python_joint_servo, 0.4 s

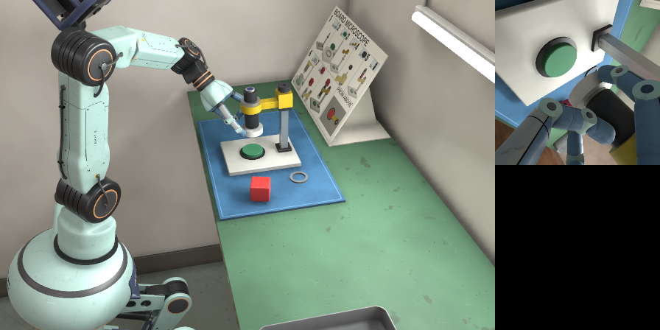R joints -43 -11 119 -59 68 109, 403 102 100, 54 -44 -72, 55 -46 70, 50, tips 0 28 103, 33 14 150, -32 13 149. Torso joints 57. Base. Camera 160 -1113 852, 16 80 -58, 97 -22 -3
arm.servo_j([-0.758, -0.188, 2.070, -1.026, 1.193, 1.894])
arm.gripper.move(0.050)
arm.move_thumb(0.000, 0.028, 0.103)
arm.move_index(0.033, 0.014, 0.150)
arm.move_middle(-0.032, 0.013, 0.149)
torso.move(0.057)
base.move(0.000, 0.000, 0.000)

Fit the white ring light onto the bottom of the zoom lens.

arm.servo_j([-0.517, -0.465, 2.302, -0.936, 0.621, 1.223])
arm.gripper.move(0.035)
arm.move_thumb(0.000, 0.029, 0.102)
arm.move_index(0.018, 0.011, 0.147)
arm.move_middle(-0.018, 0.011, 0.146)
